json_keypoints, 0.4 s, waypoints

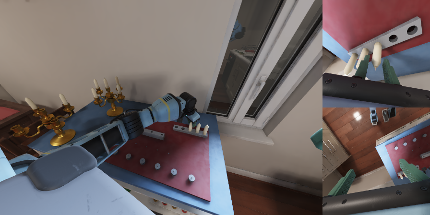R 335 -147 479, 0 0 -100, 0 100 0, 110. L 696 124 91, 29 -18 -94, 52 86 -1, 33. Base. Head 30 36. Camera 166 44 585, 70 40 -59, 50 -87 0
{"right": {"points": [334.4, -146.8, 599.4, 334.7, -211.5, 479.3, 334.9, -81.5, 479.6]}, "left": {"points": [661.5, 146.0, 203.9, 710.2, 146.8, 91.1, 682.7, 101.2, 91.4]}, "base": [0.0, 0.0, 0.000], "head": [0.525, 0.635]}

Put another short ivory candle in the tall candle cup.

{"right": {"points": [334.2, -146.9, 599.6, 334.5, -211.6, 479.5, 334.7, -81.6, 479.8]}, "left": {"points": [661.3, 146.2, 186.7, 710.2, 147.1, 73.9, 682.7, 101.5, 74.1]}, "base": [-0.1, 0.2, 0.000]}
